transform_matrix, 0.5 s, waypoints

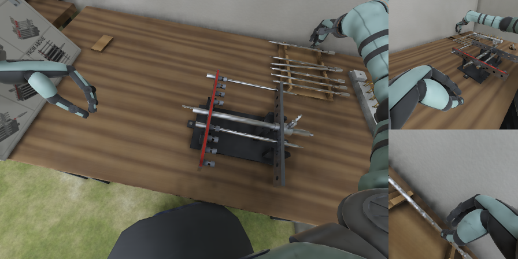R 659 -646 56, 17 -13 -98, 89 -41 21, 17, tips 13 25 104, 18 54 105, 3 54 105. L 416 114 160, -57 -39 -72, -66 74 12, 3, tips 13 -32 105, 18 -47 105, 3 -47 105. Base. Camera 213 -21 413, 42 -17 -89, -24 -97 7
right matrix: 0.430 0.887 0.169 0.659 0.901 -0.412 -0.132 -0.646 -0.048 0.209 -0.977 0.056; gripper: 0.017; thumb: 0.013 0.025 0.104; index: 0.018 0.054 0.105; middle: 0.003 0.054 0.105
left matrix: -0.492 -0.657 -0.571 0.416 -0.542 0.745 -0.390 0.114 0.681 0.118 -0.722 0.160; gripper: 0.003; thumb: 0.013 -0.032 0.105; index: 0.018 -0.047 0.105; middle: 0.003 -0.047 0.105
base: 0.000 0.000 0.000

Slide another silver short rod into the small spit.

right matrix: 0.435 0.885 0.164 0.666 0.899 -0.417 -0.137 -0.648 -0.053 0.207 -0.977 0.028; middle: 0.003 0.055 0.105
left matrix: -0.492 -0.657 -0.571 0.416 -0.542 0.745 -0.390 0.114 0.682 0.118 -0.722 0.160; thumb: 0.014 -0.032 0.105; index: 0.018 -0.047 0.106
base: 0.000 0.000 0.001
